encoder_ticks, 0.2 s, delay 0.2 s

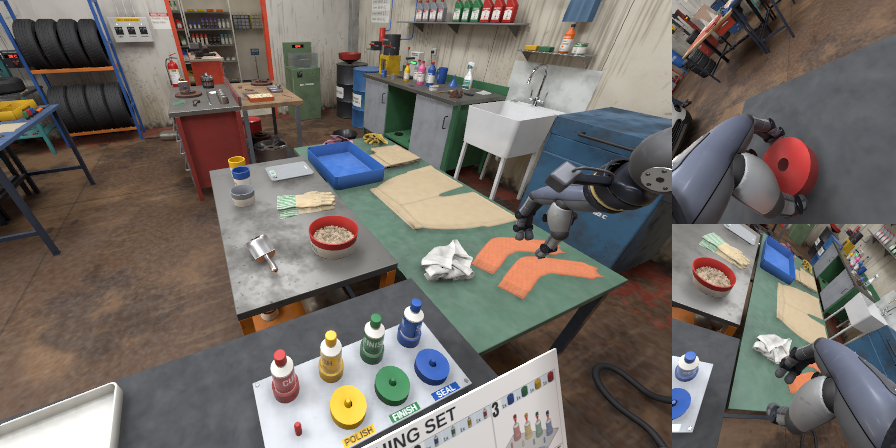R joints 130 71 -118 110 83 -64 38, 537 -343 1221, 1 0 -100, 100 4 1, 32, tips 15 23 124, 24 71 126, 6 71 125, -10 41 66, -22 40 60. L joints 146 118 -148 28 111 -38 -46, 134 872 869, 0 0 -100, -67 -74 0, 68, tips 15 -6 124, 24 -89 126, 6 -89 125, -10 -40 63, -21 -39 56. Torso joints 811. Base. Head 0 35. Camera 138 0 1540, 82 0 -57, 0 -100 0
3524,2854,701,3298,2988,1318,2484,32,15,23,124,24,71,126,6,71,125,-10,41,66,-22,40,60,3706,3386,366,2367,3316,1621,1526,68,15,-6,124,24,-89,126,6,-89,125,-10,-40,63,-21,-39,56,811,0,0,2048,2048,2447

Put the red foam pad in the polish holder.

3524,2854,701,3298,2988,1318,2484,33,16,24,124,24,71,125,6,71,125,-10,41,66,-22,40,59,3706,3386,366,2367,3316,1621,1526,51,16,-14,124,23,-83,126,6,-84,125,-10,-41,58,-21,-40,53,811,0,0,2048,2049,2448
